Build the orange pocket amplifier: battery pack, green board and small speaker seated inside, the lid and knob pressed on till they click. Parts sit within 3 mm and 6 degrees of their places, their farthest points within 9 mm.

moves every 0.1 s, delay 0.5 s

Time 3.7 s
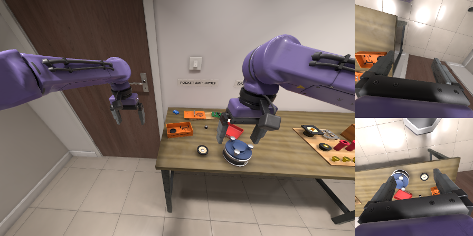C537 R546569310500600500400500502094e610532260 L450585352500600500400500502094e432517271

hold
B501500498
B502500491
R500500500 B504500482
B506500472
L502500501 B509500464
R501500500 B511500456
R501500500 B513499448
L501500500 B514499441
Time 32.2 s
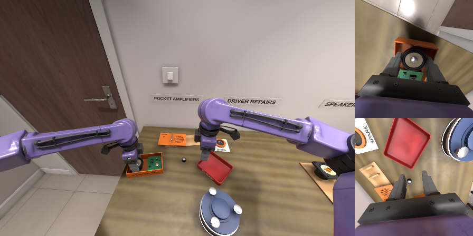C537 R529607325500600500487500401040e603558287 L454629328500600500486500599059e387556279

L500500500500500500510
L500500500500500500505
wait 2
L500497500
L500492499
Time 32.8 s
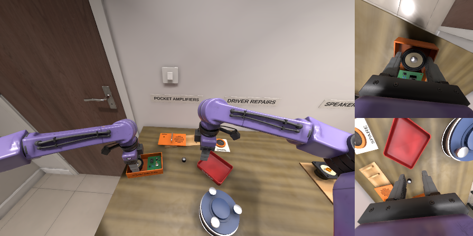C537 R529607325500600500487500401040e603558287 L454629328500600500486500599059e387556279

L500484500e500497498
L500475500e500494496
L506470506500495500500e507488501
L516470517500486500500e520481511
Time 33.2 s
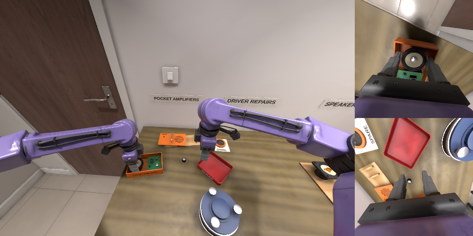C537 R529607325500600500487500401040e603558287 L454629328500600500486500599064e387556279

L529475531500473500469e536477523
L541483544500461500500e552477532
L547491551500452500500e562480535
L549496553500448500500e568486534
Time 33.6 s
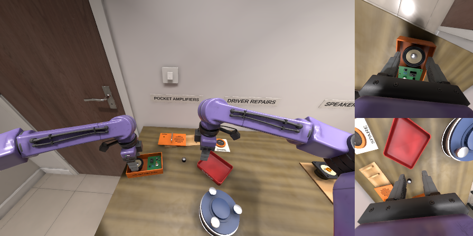C537 R529607325500600500487500401040e603557287 L454623328500600500486500599064e387555279

L549500553500447500500e571494530
L550503553501447500500e574503527
L548508551501450500500e574513524
L544513547501457500500e569523520
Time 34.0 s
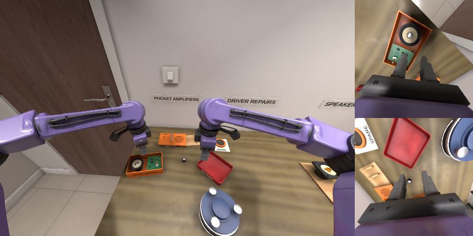C537 R529607325500600500487500401040e603557287 L464615339500600500454500589033e397548285

L534518537501468500500
L522521525502480500500
L511518513502490500500
L504511506
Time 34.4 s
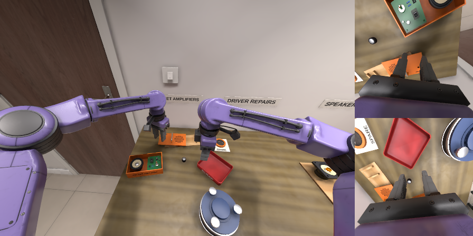C537 R529607325500600500487500401040e603557287 L481615357500600499410500543033e422545296

hold
hold
hold
L500506500
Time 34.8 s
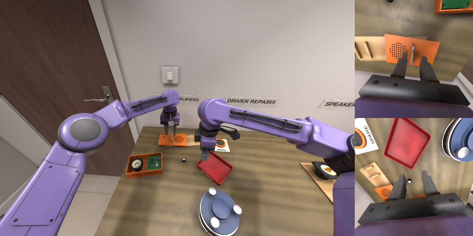C537 R528607325500600500487500401040e603558287 L493621369500600499400500508033e444553302

L500512500
L500518500
L500519500500499500500
L500517500
L500513499
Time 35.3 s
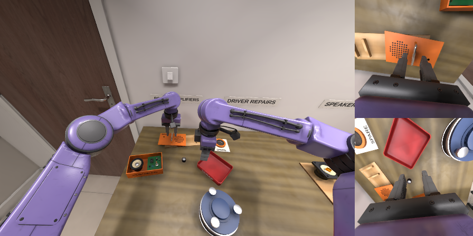C537 R528607325500600500487500401040e603558287 L493623370500600500400500506033e446555302

L500508499
hold
hold
L500499501500500500467
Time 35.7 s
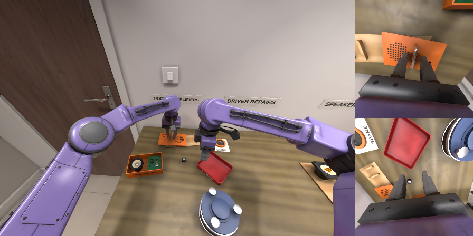C537 R529607325500600500487500401040e603558287 L494627370500600500400500506033e446557303

hold
hold
hold
L500500499
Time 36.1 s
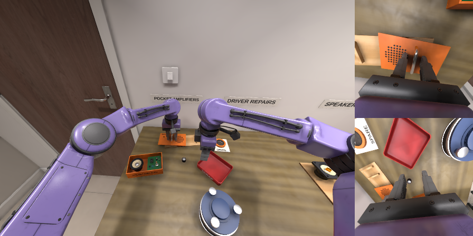C537 R529607325500600500487500401040e603558287 L494631370500600500400500505033e446559303

hold
hold
hold
L500495500
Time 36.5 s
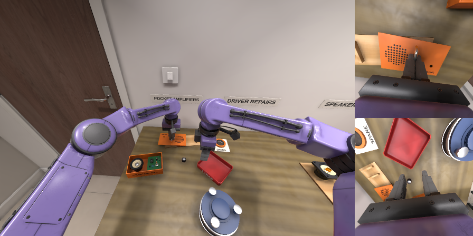C537 R528607325500600500487500401040e603558287 L494631370500600500400500505006e446559303

L500488500
L500478500
L500472499500502500500
L498468497500512500500e493489497
L495469493500524500500
L490473487500537500500
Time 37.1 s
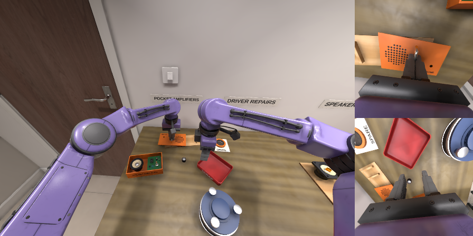C537 R528607325500600500487500401040e603558287 L494631370500600500400500505006e446559303

L486477481500545500500
L483483477499549500500e463490494
L483488475499550500500
L482492475499550500500
